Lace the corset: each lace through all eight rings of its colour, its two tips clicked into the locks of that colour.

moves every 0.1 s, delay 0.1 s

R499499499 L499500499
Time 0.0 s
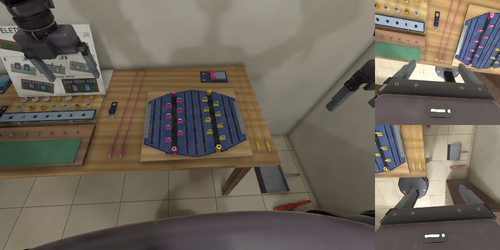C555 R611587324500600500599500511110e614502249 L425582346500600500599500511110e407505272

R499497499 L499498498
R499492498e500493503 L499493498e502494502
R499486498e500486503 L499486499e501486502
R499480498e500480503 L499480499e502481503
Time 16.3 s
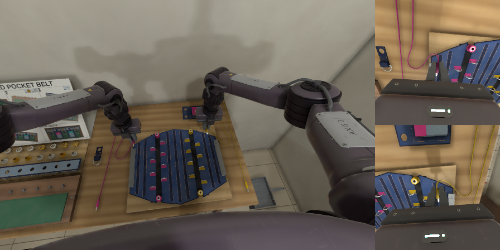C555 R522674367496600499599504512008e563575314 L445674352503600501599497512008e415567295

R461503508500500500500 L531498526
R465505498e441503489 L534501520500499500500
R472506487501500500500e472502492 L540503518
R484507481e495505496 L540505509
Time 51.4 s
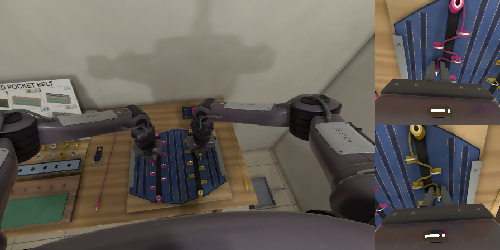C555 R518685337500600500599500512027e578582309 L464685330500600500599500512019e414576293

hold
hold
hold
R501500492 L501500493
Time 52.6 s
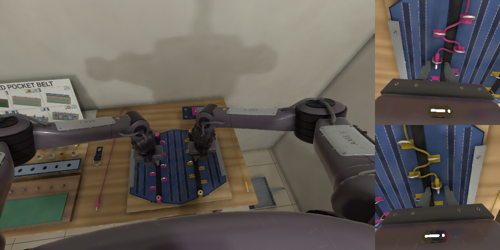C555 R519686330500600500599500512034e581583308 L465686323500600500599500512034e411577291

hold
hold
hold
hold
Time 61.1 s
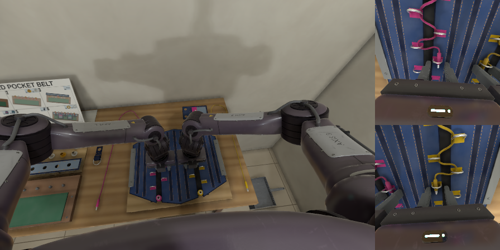C555 R508686321500600500599500512034e574586309 L478686317500600500599500512034e418580293

hold
hold
hold
hold
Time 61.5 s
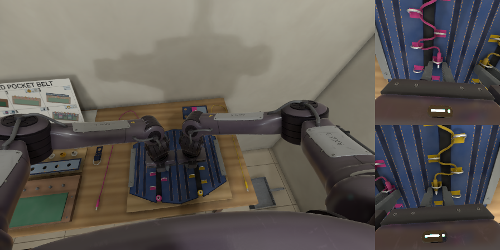C555 R508686321500600500599500512018e574586309 L478686317500600500599500512016e418580293

hold
R501500493e499498501 L501500492e500498500
R503500481 L503499479e496500498
R503499477 L503499475e495502497
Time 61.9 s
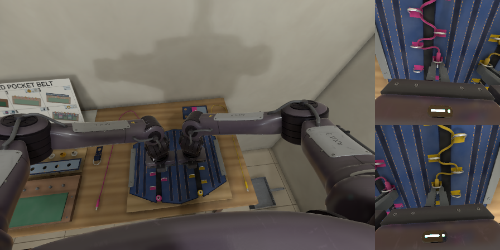C555 R508686319500600500599500512008e575585308 L478686315500600500599500512008e417580293

R502499485 L501499485
hold
L500500500
hold
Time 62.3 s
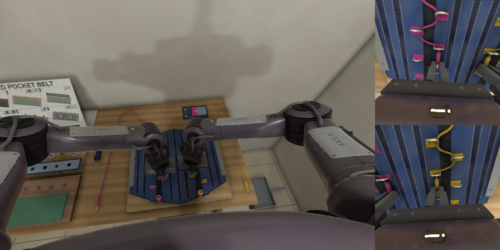C555 R508686315500600500599500512008e576586309 L478686310500600500599500512008e416580293

hold
hold
hold
hold
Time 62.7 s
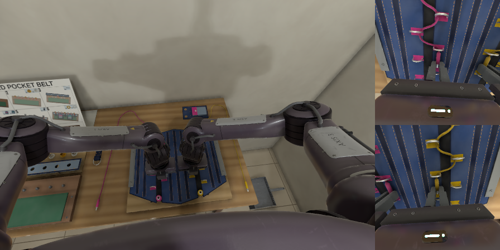C555 R508686314500600500599500512008e576586308 L479686310500600500599500512008e417580293

hold
R500500499500500500510 L500499499500500500510
hold
R500499499
hold
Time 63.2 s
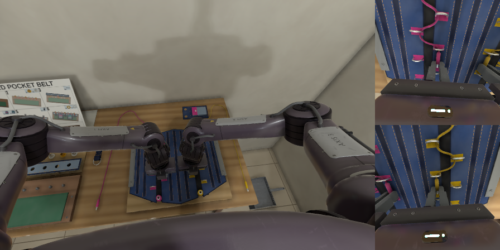C555 R508686314500600500599500512011e576586308 L479686310500600500599500512008e416580293

hold
R500500507 L499500508
R498500517 L498500520
R497500516 L498500519
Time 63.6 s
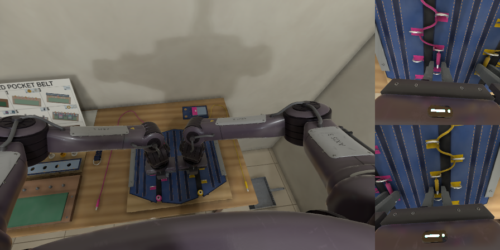C555 R508686317500600500599500513018e575586309 L478686313500600500599500512018e417580294

R499499507
R500499501 L500499500
hold
hold
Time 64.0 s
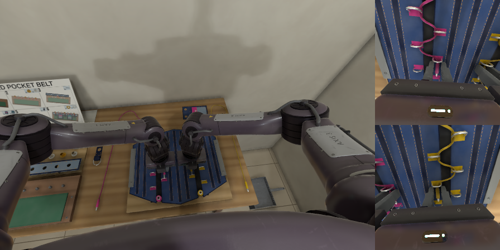C555 R508686320500600500599500513018e574585309 L478686316500600500599500512018e418579293

hold
hold
hold
hold
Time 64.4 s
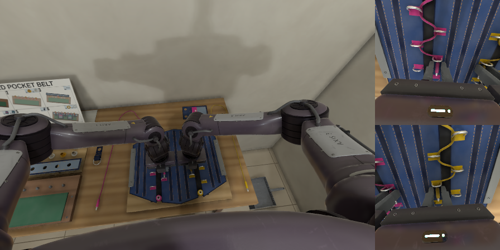C555 R508686320500600500599500513018e574585309 L478686317500600500599500512018e418579293

R501500499500500500482 L500499499501500500482
hold
hold
R500499499
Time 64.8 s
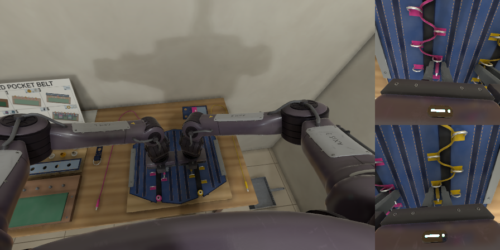C555 R508686320500600500599500513018e574585309 L478686317500600500599500512018e418579293

hold
hold
L499499499
R507489501 L492490498
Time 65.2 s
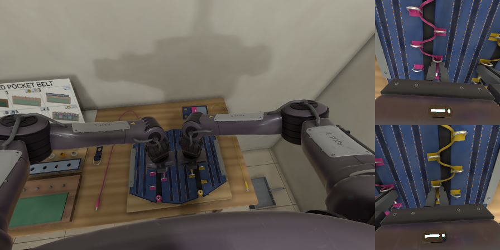C555 R508686320500600500599500512008e574585309 L478686317500600500599500512008e418579293

R518476503 L482476498
R522476512 L477476506
R519486522 L477487517e488486498
R515497521 L481498517499499500500
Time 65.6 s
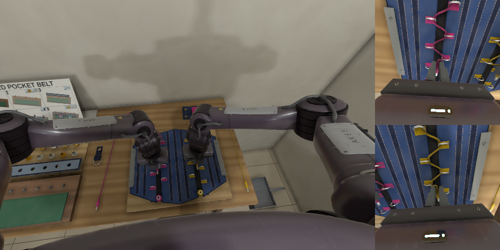C555 R516678326500600500599500512008e582580310 L469678320500600501599500512008e410574292

R511505513 L486504511
R507510505 L493510502
R503513499501500500500 L498514498
R501513496e495504500 L500513496
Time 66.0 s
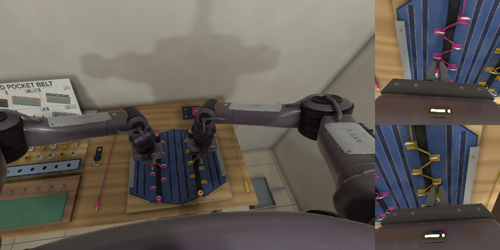C555 R519681329500600500599500512008e583580308 L465681322500600500599500513008e409574290

R501511495 L500510496501500500500
R501506488 L502506488
R502502478 L503502478
R502499479 L502499478
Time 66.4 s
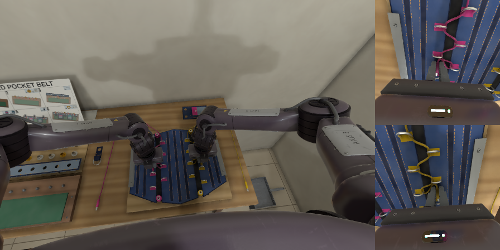C555 R519685324500600500599500512008e584583307 L466685317500600500599500513008e409577289

hold
hold
hold
hold
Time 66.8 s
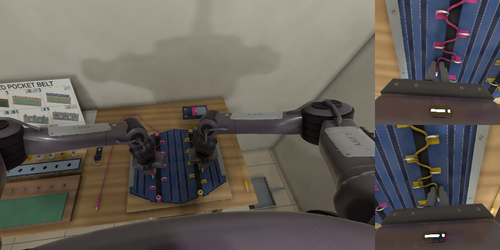C555 R520685322500600500599500512008e584583307 L466685315500600500599500513008e408577289

hold
R501499498500500500526 L501499498500500500526
hold
hold
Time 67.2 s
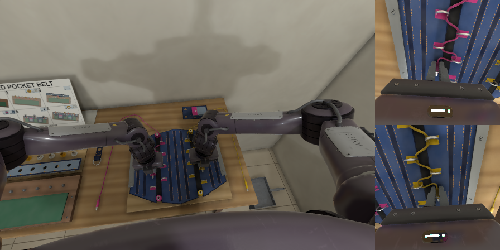C555 R520685322500600500599500512008e585583307 L466685315500600500599500513008e408577289

hold
hold
hold
R500500495 L500500496
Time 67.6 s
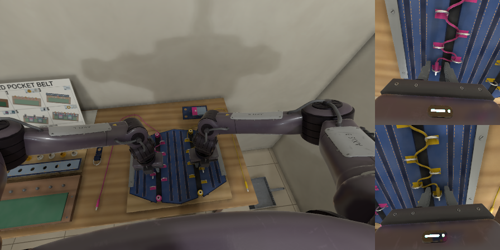C555 R520685322500600500599500512034e585583307 L466685315500600500599500513034e408577289

R502502484 L502502484e498500499
R503502477 L503503476
R502501483 L502500484
hold
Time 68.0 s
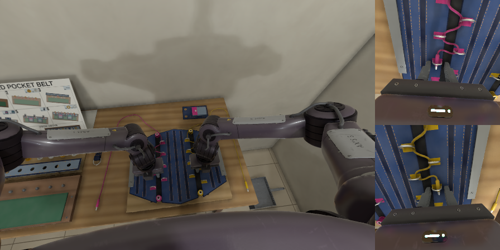C555 R520686316500600500599500512034e586584306 L467686309500600500599500513034e407577288

hold
L500500500
hold
hold
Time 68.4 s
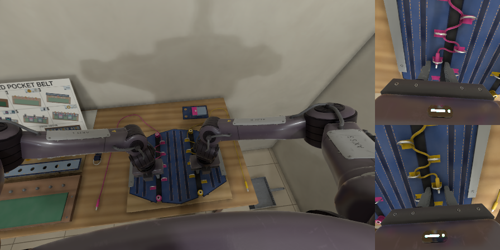C555 R521686315500600500599500512034e587584305 L467686309500600500599500513034e407578288

hold
hold
hold
hold
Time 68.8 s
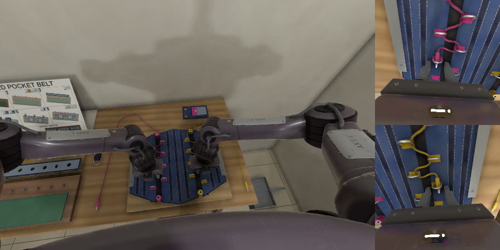C555 R520686315500600500599500512034e587584306 L467686309500600500599500513034e406578288

hold
hold
R500499499500500500466 L500499499500500500466
hold
